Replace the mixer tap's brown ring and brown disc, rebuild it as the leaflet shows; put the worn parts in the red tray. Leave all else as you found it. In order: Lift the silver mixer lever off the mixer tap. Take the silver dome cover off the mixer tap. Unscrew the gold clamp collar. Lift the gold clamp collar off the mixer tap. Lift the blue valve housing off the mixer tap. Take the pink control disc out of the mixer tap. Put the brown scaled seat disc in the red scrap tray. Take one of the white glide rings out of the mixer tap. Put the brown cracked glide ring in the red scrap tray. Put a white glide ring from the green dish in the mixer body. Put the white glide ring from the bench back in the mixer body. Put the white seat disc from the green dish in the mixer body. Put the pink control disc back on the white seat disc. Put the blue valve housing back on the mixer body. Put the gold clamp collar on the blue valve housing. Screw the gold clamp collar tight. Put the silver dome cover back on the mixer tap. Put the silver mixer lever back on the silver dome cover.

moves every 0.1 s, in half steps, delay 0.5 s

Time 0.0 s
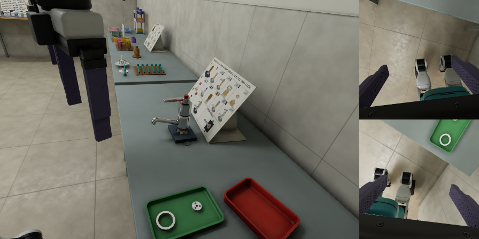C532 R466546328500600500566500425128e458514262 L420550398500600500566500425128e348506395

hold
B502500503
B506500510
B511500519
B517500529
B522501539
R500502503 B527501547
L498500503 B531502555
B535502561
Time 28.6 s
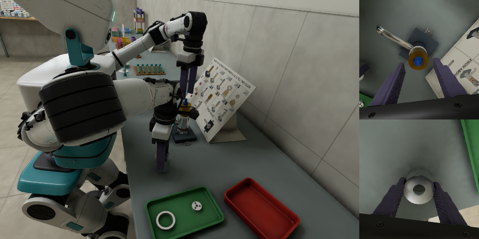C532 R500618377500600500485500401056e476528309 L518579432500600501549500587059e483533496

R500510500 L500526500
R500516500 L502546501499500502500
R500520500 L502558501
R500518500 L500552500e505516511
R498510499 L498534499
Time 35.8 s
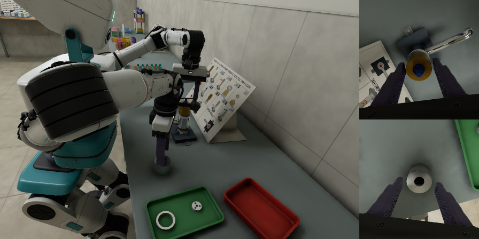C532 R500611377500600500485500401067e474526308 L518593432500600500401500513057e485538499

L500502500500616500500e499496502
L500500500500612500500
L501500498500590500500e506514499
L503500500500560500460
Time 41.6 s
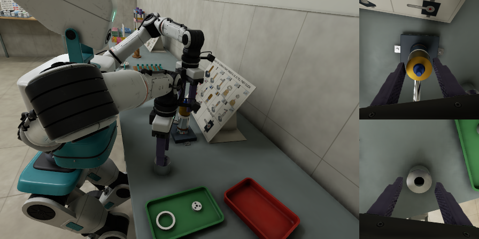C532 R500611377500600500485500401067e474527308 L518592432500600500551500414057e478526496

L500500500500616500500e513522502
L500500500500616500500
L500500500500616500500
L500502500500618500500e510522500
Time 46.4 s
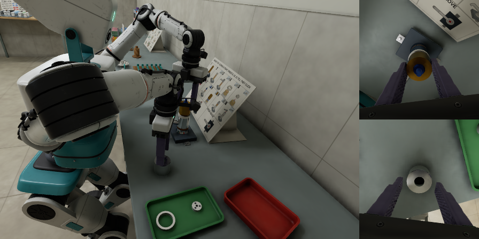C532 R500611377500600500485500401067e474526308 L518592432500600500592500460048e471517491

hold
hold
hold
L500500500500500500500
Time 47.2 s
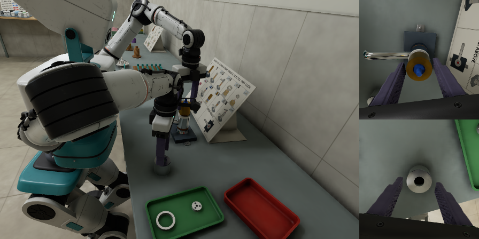C532 R500611377500600500485500401067e474526308 L518592432500600500586500551057e467511486

L500500500500578500500e517520517
L500500500500604500500
L500500500500614500500e525528523
L502500501500616500500
L500500500500618500500e523530519
L500502500500618500500
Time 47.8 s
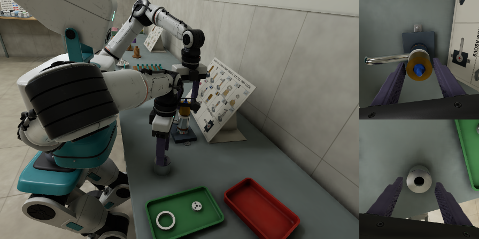C532 R500611377500600500485500401067e474526308 L518592432500600500593500535057e468513487

L500500500500616500500e521528512
L500500500502616501500
L500500500500616500500e519528509
L500502500500616500500
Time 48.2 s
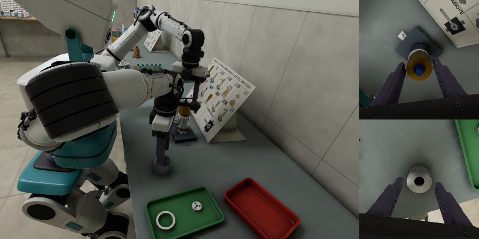C532 R500611377500600500485500401067e474526308 L518592432500600500589500454057e473519492

L498500499500616500500e517526507
L498500499500616500500
L500500500500616500500e514524505
L500502503500618500500
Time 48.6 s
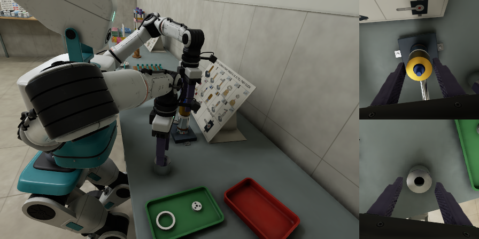C532 R500611377500600500485500401067e474526308 L518592432500600500531500405057e478526496

L500500500500618500500e513524502
L500500500500616500500
L500500500501616498500e513522499
L502502501500616500500
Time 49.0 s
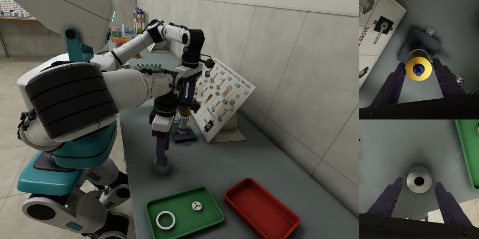C532 R500611377500600500485500401067e474526308 L518592432500600499436500423057e482532498

L500500500500616500500e510520500
L500500500500616500500
L500500500500618500500e508518499
L501502498500618500500e500500500
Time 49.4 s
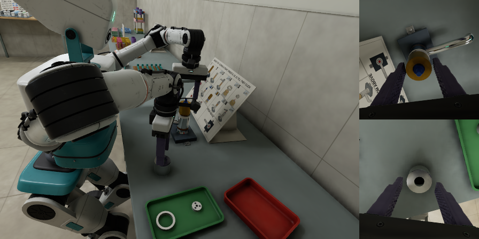C532 R500611377500600500485500401067e474526308 L518592432500600500400500502057e485537498

L500500500500616500500e497496500
L500498500498612499500
L500500500498588499500e499498502
L500500500500560500460e494486501
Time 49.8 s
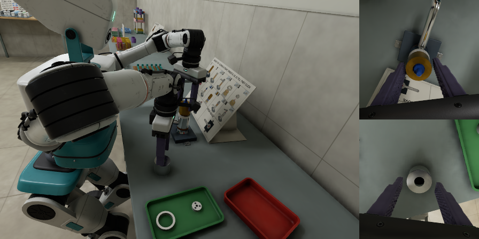C532 R500611377500600500485500401067e474526308 L518592432500600500439500579057e487542498

L500498500500532500460
L500500500500510500460
L500502500500500500460
L500502500500496500490
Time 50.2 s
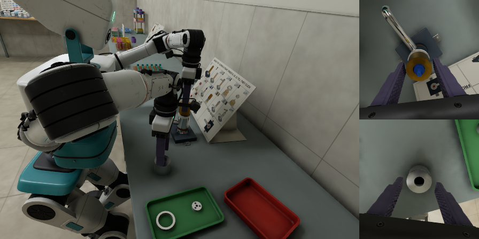C532 R500611377500600500485500401067e474527308 L518592432500600500522500598057e488544498

L500502500500478500490
L500502500500454500490
L500502500500422500500e492484501
L500502500500396500500
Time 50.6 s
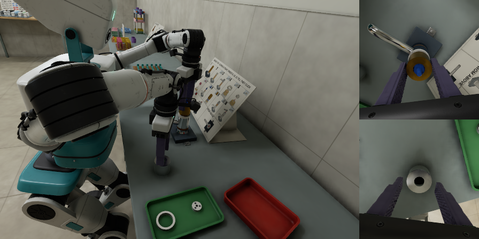C532 R500611377500600500485500401067e474526308 L518592432500600500549500587049e487542498

L500502500500384500500e487476501
L500502500500382500500
L500502500500384500500e487474498
L500502500500384500500
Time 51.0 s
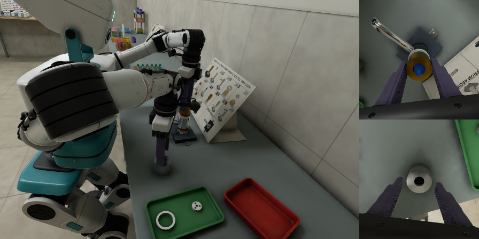C532 R500611377500600500485500401067e474526308 L518592432500600500533500594049e487542498

L500502500500382500500e485474497
L499502502500382500500
L499502502500384500500e483472493
L499502502502384501500
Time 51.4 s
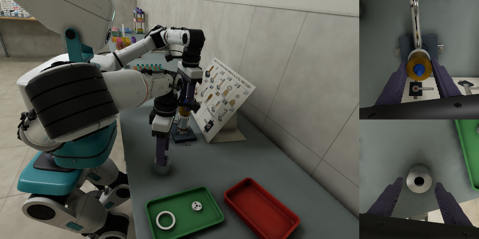C532 R500611377500600500485500401067e474526308 L518592432500600500451500587049e485537498

L499502502502384501500e483472490
L499502502502384501500
L497502500502382501500e481470486
L498502499500382500500
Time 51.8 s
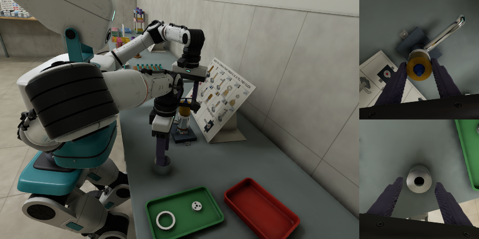C532 R500611377500600500485500401067e474526308 L518592432500600500401500517049e481531498

L498502499500384500500e480470483
L498502499500384500500
L498502499500384500500
L498502499500384500500
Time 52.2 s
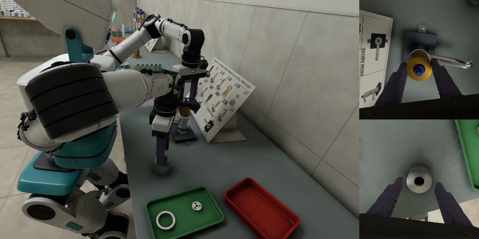C532 R500611377500600500485500401067e474526308 L518592432500600500425500434049e478525496

L498502499500384500500e496496495
L498502499500384500500e503504502
L498502499499384502500e503504502
L498502499499382502500e498500499
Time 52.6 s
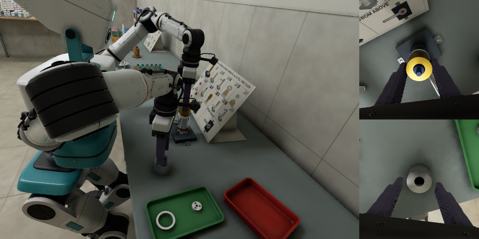C532 R500611377500600500485500401067e474526308 L518592432500600500505500400049e473519492

L498502499500382500500
L500502500500388500500
L500502500500412500500
L500502500500440500510e486482482
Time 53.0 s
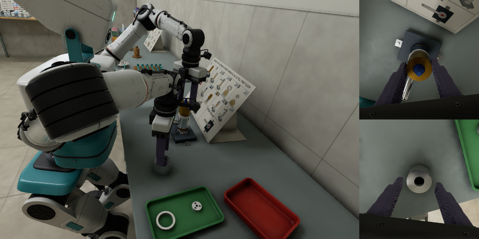C532 R500611377500600500485500401067e474526308 L518592432500600500581500441049e471517490

L500502500500468500508
hold
hold
L501500498
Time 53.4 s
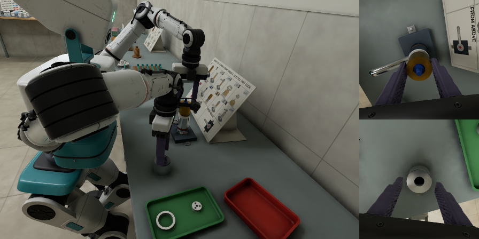C532 R500611377500600500485500401067e474526308 L518592432500600500597500525049e469514488

hold
hold
hold
L500500500500536500500
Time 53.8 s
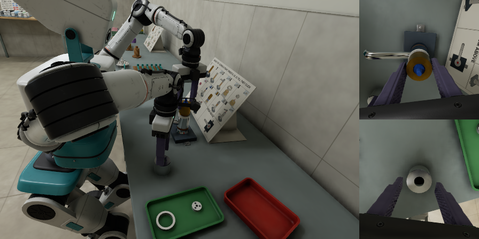C532 R500611377500600500485500401067e474526308 L518592432500600500586500552058e467512486

L500500500500572500500
L500500500500596500500e521524522
L500500500500610500500
L499500502500614500500e522528521
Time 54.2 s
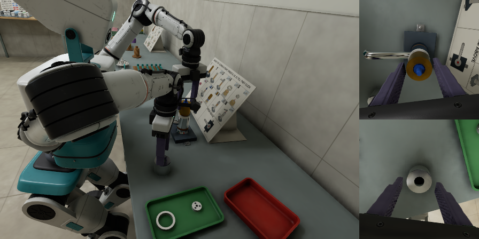C532 R500611377500600500485500401067e474526308 L518592432500600500586500551057e467512486

L500500500500614500500
L500500500500616500500e523530516
L500500500500616500500
L500502500500616500500e519528511
